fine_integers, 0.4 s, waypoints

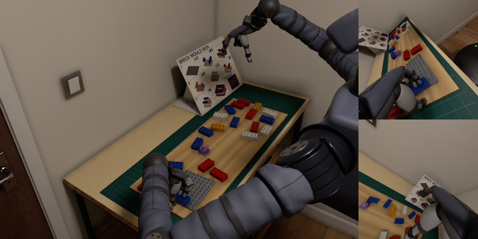R 561 -261 381, 0 0 -100, 100 0 0, 96, tips 15 -12 123, 23 106 124, 6 106 125, -10 40 66, -21 39 60. L 454 203 49, 0 9 -100, -17 98 9, 35, tips 15 -19 124, 23 -69 124, 6 -68 122, -10 -41 65, -21 -39 59. Camera -76 727 852, 58 -60 -55, -73 -68 -4
56057,-26059,38064,22201,22211,50,9600,1505,-1229,12299,2319,10554,12429,589,10632,12533,-972,4000,6611,-2130,3906,5971,45450,20293,4898,-2669,31237,1451,3467,1485,-1892,12395,2342,-6891,12402,578,-6827,12244,-987,-4111,6530,-2136,-3942,5863

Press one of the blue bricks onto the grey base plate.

56474,-25926,37889,22221,22215,-7,9600,1492,-1200,12307,2327,10560,12426,545,10632,12533,-973,4002,6592,-2076,3914,5987,45394,20706,4021,-2686,31384,1805,4504,1478,-1906,12395,2353,-7932,12583,698,-7988,12706,-988,-4018,6561,-2079,-3948,5941
